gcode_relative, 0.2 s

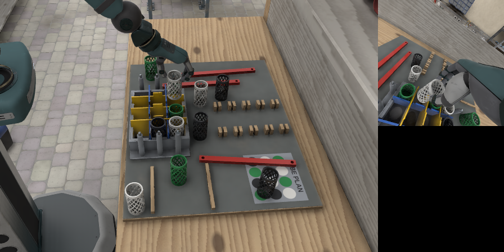R 559 -51 204, 4 16 -99, 93 -36 -2, 39, tips 15 18 124, 24 73 126, 6 73 125. Base. Camera 372 -868 843, 19 67 -71, 97 -26 2

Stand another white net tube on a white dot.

G91 G1 X0.6 Y0.1 Z-2.0 A0.0 B0.0 C0.0 S24.5
